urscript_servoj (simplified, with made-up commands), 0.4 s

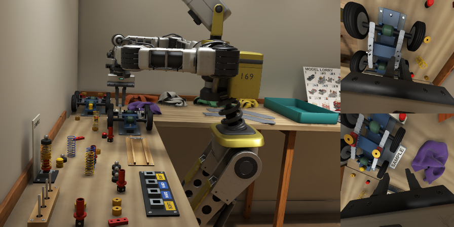R joints 112 74 -111 88 -84 90 -124, 430 -459 151, 0 0 -100, -68 -73 0, 44. L joints 88 -16 -90 66 -92 90 -2, 389 -161 105, 0 0 -100, 100 9 0, 13. Torso joints 372. Base. Camera 291 1311 384, -8 -98 -21, -100 6 7
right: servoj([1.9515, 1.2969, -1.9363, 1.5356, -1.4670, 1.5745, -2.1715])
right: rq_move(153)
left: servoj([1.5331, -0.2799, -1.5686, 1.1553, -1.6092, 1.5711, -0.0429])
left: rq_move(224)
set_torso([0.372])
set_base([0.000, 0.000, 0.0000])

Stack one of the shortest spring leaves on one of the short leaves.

left: servoj([1.5291, -0.2703, -1.5726, 1.1759, -1.6119, 1.5681, -0.0323])
left: rq_move(254)
set_base([0.000, 0.000, 0.0001])
